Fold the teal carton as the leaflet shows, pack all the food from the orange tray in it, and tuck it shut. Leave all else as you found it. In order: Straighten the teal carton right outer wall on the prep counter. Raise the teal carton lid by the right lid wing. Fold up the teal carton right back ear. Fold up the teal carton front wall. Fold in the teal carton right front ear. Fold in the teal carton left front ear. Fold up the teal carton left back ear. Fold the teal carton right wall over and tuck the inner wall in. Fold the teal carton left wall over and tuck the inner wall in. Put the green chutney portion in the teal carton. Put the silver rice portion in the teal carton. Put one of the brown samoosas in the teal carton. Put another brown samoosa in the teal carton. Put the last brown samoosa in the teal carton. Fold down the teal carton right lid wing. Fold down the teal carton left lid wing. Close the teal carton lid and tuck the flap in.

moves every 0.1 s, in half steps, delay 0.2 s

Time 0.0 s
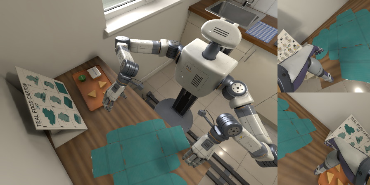C557 R475672343500600500426500432096t515488623i521606624m504606625r487607622l472604602e478650438 L571678283500600500574500568096t515512623i521394624m504394625r487393622l472396602e657672276

hold
R500498500 L500498500
R500490500e500490500 L500490500e500490500
R500480500e500480500 L500480500e500480500
R500468500e500468500 L500468500e500468500
R500460500e500460500 L500460500e500460500
R500450500e500452500 L500450500e498454500
R500444500e500448498 L500444500e496448498
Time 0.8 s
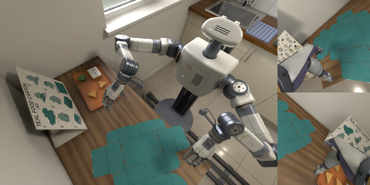C557 R475668343500600500426500432096t515488623i521606624m504606625r487607622l472604602e478646438 L571675283500600500574500568096t515512623i521394624m504394625r487393622l472396602e657668276

R502444500e500450498 L500444500e496450498
R500448500e500450498 L500448500e498450498
R500456500e500454500 L500456500e500456500
R500456500e500456500 L500458500e502456500
R500458500e500458500 L500458500e500458500
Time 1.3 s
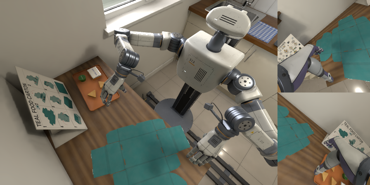C557 R475655343500600500426500432096t515488623i521606624m504606625r487607622l472604602e478634438 L570662283500600500574500568096t515512623i521394624m504394625r487393622l472396602e656656276

R500458500e500458500 L500458500e500458500
R500460500e500458500 L500458500e500458500
R500458500e500458500 L500458500e502458500
R500460500e500460500 L500460500e502460500
R500458500e500460500 L500460500e500460500
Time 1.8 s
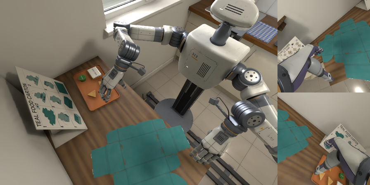C557 R475645343500600500426500432096t515488623i521606624m504606625r487607622l472604602e478624438 L570651283500600500574500568096t515512623i521394624m504394625r487393622l472396602e656645276

R500458500e500460500 L500460500e500460500
R500458500e500458500 L500458500e500460500
R500460500e500458500 L500458500e502458500
R500462500e500460500 L500460500e502458500
R500462500e500462500 L500462500e502460500
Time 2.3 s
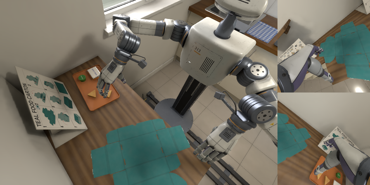C557 R475634343500600500426500432096t515488623i521606624m504606625r487607622l472604602e478613437 L570641283500600500574500568096t515512623i521394624m504394625r487393622l472396602e656635276

R500460500e500460500 L500460500e500462500
R500458500e500458500 L500458500e500460500
R500458500e500458500 L500458500e500458500
R500460500e500460500 L500460500e500460500
R500460500e500460500 L500460500e500460500
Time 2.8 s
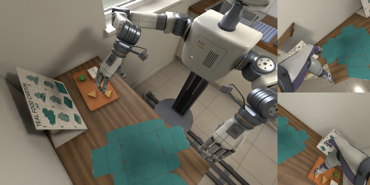C557 R475626343500600500426500432096t515488623i521606624m504606625r487607622l472604602e478603438 L570632283500600500574500568096t515512623i521394624m504394625r487393622l472396602e656625276

R500460500e500460500 L500460500e500460500
R500462500e500460500 L500462500e502460500
R500466500e500462500 L500466500e502464502
R500472500e498464502 L500472500e506464503
R500480500e496476504 L500482500e506476501
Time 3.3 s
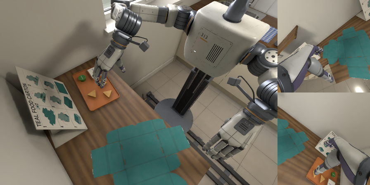C557 R475615343500600500426500432096t515488623i521606624m504606625r487607622l472604602e478594438 L570621283500600500574500568096t515512623i521394624m504394625r487393622l472396602e656615276

Le504488502
hold
hold
B500502500
B500511500
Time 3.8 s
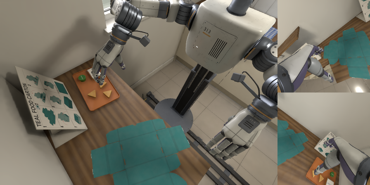C557 R475611343500600500426500432096t515488623i521606624m504606625r487607622l472604602e478588438 L571617283500600500574500568096t515512623i521394624m504394625r487393622l472396602e657610276

B500526500
B501541500
L511502489 B501549500
B500548500
B500538500
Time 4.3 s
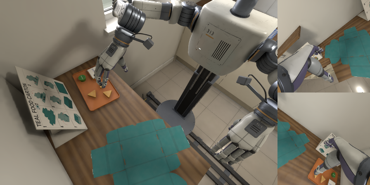C557 R480611338501600499426500432096t515488623i521606624m504606625r487607622l472604602e484588431 L575617278501600499574500568096t515512623i521394624m504394625r487393622l472396602e663610269

B501520499
hold
hold
hold
hold
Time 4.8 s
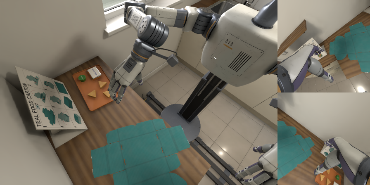C557 R493610323499600500426500433096t515488623i521606624m504606625r487607622l472604602e495588419 L588618263499600500574500568096t515512623i521394624m504394625r487393622l472396602e674610257

hold
hold
hold
hold
hold
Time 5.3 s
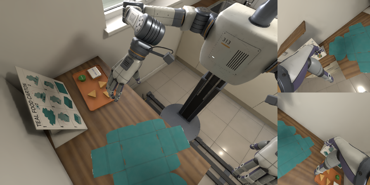C557 R492610324500600500426500432096t515488623i521606624m504606625r487607622l472604602e494588420 L587617264500600500574500568096t515512623i521394624m504394625r487393622l472396602e673610258

hold
hold
R504502496
R504508498502498496500
R507522495501496492500
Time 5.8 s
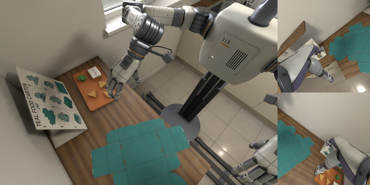C557 R491611325500600500426500433096t515488623i521606624m504606625r487607622l472604602e494588420 L586617265500600500574500568096t515512623i521394624m504394625r487393622l472396602e673610258

R513534492502494486500
R520548486502492480500
R528558481503490471500e499522494
R536568478502490466500e499530494
R544578479502490462500e499534494
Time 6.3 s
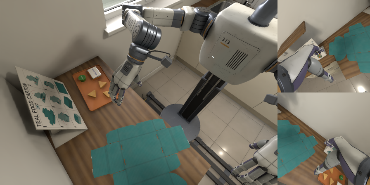C557 R493615324507600501428506430096t515488623i521606624m504606625r487607622l472604602e494592419 L586617265500600500574500568096t515512623i521394624m504394625r487393622l472396602e673610258

R552586480501490456500e501544492
R558590477498490450500e503552490
R563590474497494442500e505558491
R567592474495498438500e507560491
R571592472492504434500e509564495
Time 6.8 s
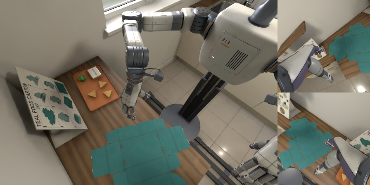C557 R507636318542590504442531424096t515488623i521606624m504606625r487607622l472604602e494601417 L586617265500600500574500568096t515512623i521394624m504394625r487393622l472396602e673610258

R569582470490512431500e512566499
R564566460487524425500e516572500
R548532448483538425500e515560508
R527496438479552428500e513550511
R502456433479562428500e510536517
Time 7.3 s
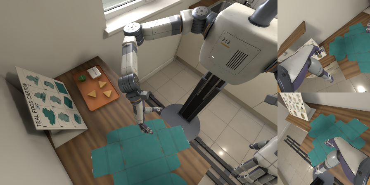C557 R524654311581558497461551423096t515488623i521606624m504606625r487607622l472604602e497617415 L586617265500600500574500568096t515512623i521394624m504394625r487393622l472396602e673610258

R480428436481566428500e506524517
R461412442483568425500e504514518
R442412454483568421500e504514518
R424416467484568417500e504512520
R409432480486568413500e504514520
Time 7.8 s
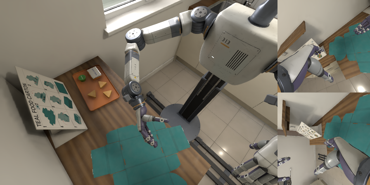C557 R525642292584493446462564433096t515488623i521606624m504606625r487607622l472604602e499625418 L586617265500600500574500568096t515512623i521394624m504394625r487393622l472396602e673610258

R397444496486566411500
R389466513485566409500
R385486530487568407500
R388508543489568409500
R396530557490566411500
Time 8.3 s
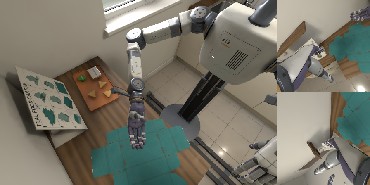C557 R500625288517444419480578441096t515488623i521606624m504606625r487607622l472604602e500628423 L586617265500600500574500568096t515512623i521394624m504394625r487393622l472396602e673610258

R405550569488566413500e508520517
R419564582490568415500e508516517
R434572592490570419500e506510515
R453580596491570421500e505510511
R469584596489572423500e506514503
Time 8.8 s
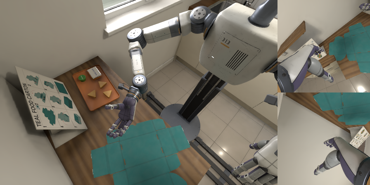C557 R472633304433457440507577437096t515488623i521606624m504606625r487607622l472604602e501631427 L586617265500600500574500568096t515512623i521394624m504394625r487393622l472396602e673610258

R483588582486576419500e507518487
R495588547478578412500e511524454
R509582493468572413500e517532421
R522568445465560422500e523532405
R531558422466550430500e529530400
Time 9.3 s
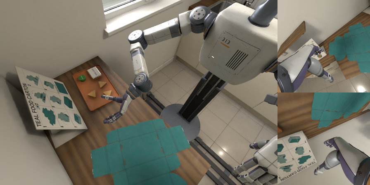C557 R464656327401516497512561422096t515488623i521606624m504606625r487607622l472604602e503634426 L586617265500600500574500568096t515512623i521394624m504394625r487393622l472396602e673610258

R541550417466544435500e531524406
R549546420471540439500e532520414
R556540427475536443500e533516424
R561536432480534446500e534512430
R563532436482532450500e535510438
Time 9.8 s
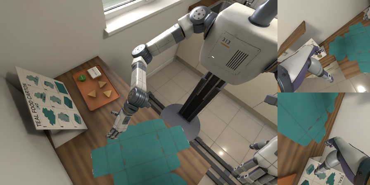C557 R473673311434571522501531405096t515488623i521606624m504606625r487607622l472604602e510641403 L586617265500600500574500568096t515512623i521394624m504394625r487393622l472396602e673610258

R562528442486528453500e534508444
R560522449489524457500e530506450
R555520457492522463500e527504459
R550514464494518468500
R543512471497514474500
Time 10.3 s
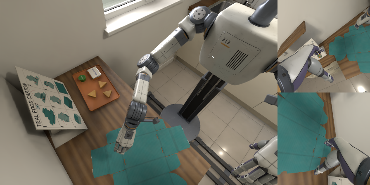C557 R490682296476594523486520403096t515488623i521606624m504606625r487607622l472604602e518643388 L586617265500600500574500568096t515512623i521394624m504394625r487393622l472396602e673610258

R534508478497512478500
R524506485498508486500
R513502492499504492500
hold
hold
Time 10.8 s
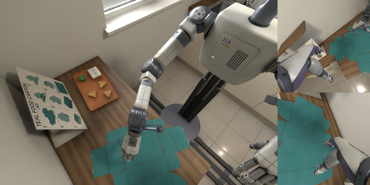C557 R500685289500598522479521405096t515488623i521606624m504606625r487607622l472604602e523644381 L586617265500600500574500568096t515512623i521394624m504394625r487393622l472396602e673610258

R500500500
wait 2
R500504500 L487540512504496498500
R500506500 L475580523505492493500
R498510500 L465608530507490491500
R498508500 L465606530507490491500
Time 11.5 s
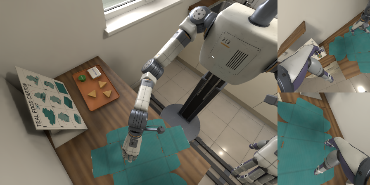C557 R501685288501598521479521405096t515488623i521606624m504606625r487607622l472604602e523644380 L586619265500600500573499568096t515512623i521394624m504394625r487393622l472396602e673611258

R500508500 L467606530507490493500
R500506500 L468604532507490493500
R500508500 L469604530507490493500
R500508500 L467604530507490491500
R500508500 L467604530507490491500
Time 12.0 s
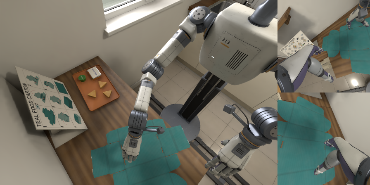C557 R501687288501598521479521405096t515488623i521606624m504606625r487607622l472604602e524644380 L578645273507600507567490574096t515512623i521394624m504394625r487393622l472396602e664623260

R500508500 L467604530507492491500e464548520
R500508500 L467604530507492493500e466544522
R500508500 L467604530507490493500
R500506500 L469604530507490493500
R500508500500502500500 L471598528507490493500
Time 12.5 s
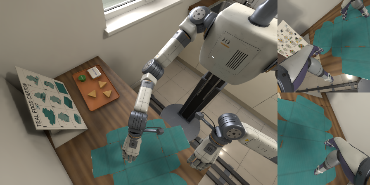C557 R501689288501598521479521405096t515488623i521606624m504606625r487607622l472604602e524645380 L570671281514598514560480578096t515512623i521394624m504394625r487393622l472396602e655636265

L480564518
L491526507
hold
L502498500500500500500
hold
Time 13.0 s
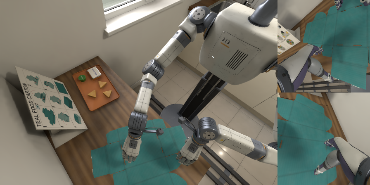C557 R501690288501598521478521405096t515488623i521606624m504606625r487607622l472604602e524645380 L565690287517597520554474580096t515512623i521394624m504394625r487393622l472396602e649645271

Le499510506
Le501536526
Le501558546
Le501564556
L500500500e497562561
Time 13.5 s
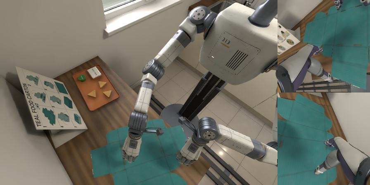C557 R501690288501598521478521405096t515488623i521606624m504606625r487607622l472604602e524645380 L565689287517597520554474580096t515512623i521394624m504394625r487393622l472396602e649647272

Le494562565
Le490558570
Le487556574
Le489540558
hold
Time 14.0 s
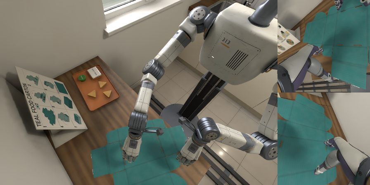C557 R501690288501598521478521405096t515488623i521606624m504606625r487607622l472604602e524645380 L565689287517596520554474580096t515512623i521394624m504394625r487393622l472396602e648663287

L500500500
hold
hold
hold
R500542502 L500542500
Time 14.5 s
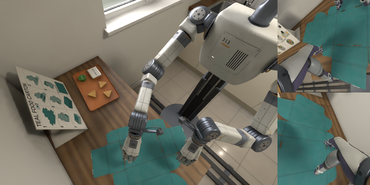C557 R501690288501598521478521405096t515488623i521606624m504606625r487607622l472604602e524645380 L565689287517596520554474580096t515512623i521394624m504394625r487393622l472396602e647668295

R500580502498500500500 L498580500
R502588502 L500588500
R502554502498502500500 L498556498500502500500
R507526529500512500500 L502526496498512500500
R513510563500522500500 L507508495498522500500
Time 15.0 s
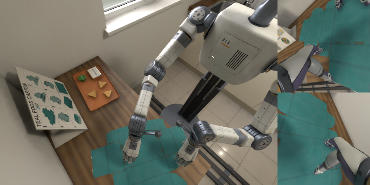C557 R501702288501598521478521405096t515488623i521606624m504606625r487607622l472604602e527648381 L565701287518596520554474580096t515512623i521394624m504394625r487393622l472396602e650670298

R520506584502530500500 L511506495500528500500
R524506586502532498500m500497501e498544587 L509506493502530500500m500497500
R532506581502534498500m500496501e503538580 L507506491502530500500
R540506580504532498500 L509506491502530498500
R545506577504532498500m500496501 L507504491504530498500m501495500
